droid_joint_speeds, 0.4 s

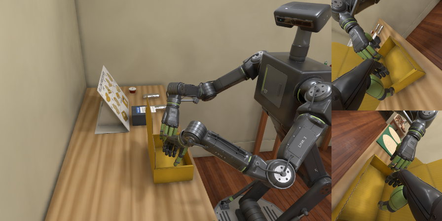R joints 50 17 -43 85 61 -77 -43, 542 -24 930, 21 -3 -98, 14 99 0, 57, tips 15 11 125, 21 83 126, 4 83 125, -13 84 122, -27 85 109. L joints 45 28 -35 88 69 -78 -60, 546 122 921, 28 0 -96, -5 100 -1, 39, tips 15 -20 125, 21 -74 126, 4 -74 125, -13 -75 122, -28 -77 110. Torso joints 454. Base. Camera 714 904 1565, -14 -87 -47, -99 15 2

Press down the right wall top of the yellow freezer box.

[-0.04, 0.12, 0.05, 0.03, 0.11, 0.00, -0.16, 0.55, -0.001, 0.027, 0.000, 0.000, -0.028, 0.000, 0.000, -0.027, 0.000, 0.000, -0.028, 0.000, 0.000, -0.027, 0.000, 0.02, -0.08, -0.04, -0.02, -0.08, 0.02, 0.13, 0.47, 0.000, 0.021, 0.001, 0.000, -0.023, 0.000, 0.000, -0.024, 0.000, 0.000, -0.022, 0.000, -0.001, -0.019, 0.000, 0.000, 0.000, 0.000, 0.000]
